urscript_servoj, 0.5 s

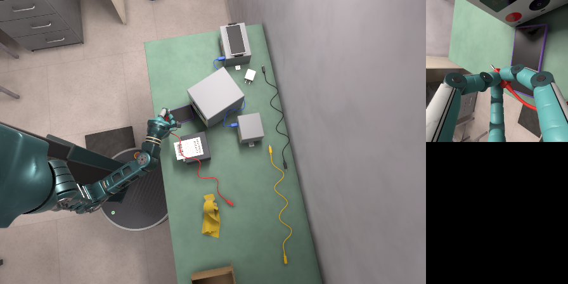R joints -52 -18 119 77 -47 107, 173 370 120, -9 74 -67, 8 -66 -75, 2, tips 0 -3 146, 11 7 150, -10 6 150. Torso joints 706. Base. Camera 476 117 1253, -7 18 -98, 94 35 0
servoj([-0.9061, -0.3098, 2.0740, 1.3407, -0.8142, 1.8674])
rq_move(252)
set_thumb([0.000, -0.003, 0.146])
set_index([0.011, 0.007, 0.150])
set_middle([-0.010, 0.006, 0.150])
set_torso([0.706])
set_base([0.000, 0.000, 0.0000])

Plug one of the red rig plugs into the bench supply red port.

servoj([-1.2793, -0.3218, 1.9088, 1.3862, -0.0550, 1.7542])
rq_move(223)
set_thumb([0.000, 0.000, 0.144])
set_index([-0.026, -0.008, 0.118])
set_middle([0.027, -0.009, 0.117])
set_base([0.000, 0.000, 0.0007])
